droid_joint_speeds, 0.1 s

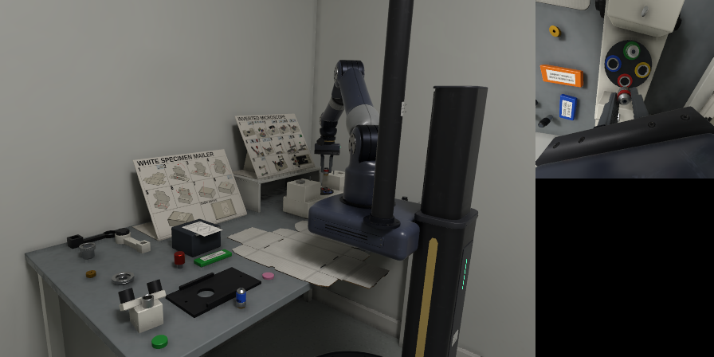R joints 44 59 58 0 63 -163, 478 -406 932, -1 0 -100, 88 48 -1, 24. Torso joints 571. Base. Camera -442 996 1265, 66 -72 -22, -74 -68 2

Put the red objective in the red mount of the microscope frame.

[0.01, 0.05, 0.00, 0.00, -0.04, 0.00, 0.84, 0.000, 0.000, 0.000, 0.00]
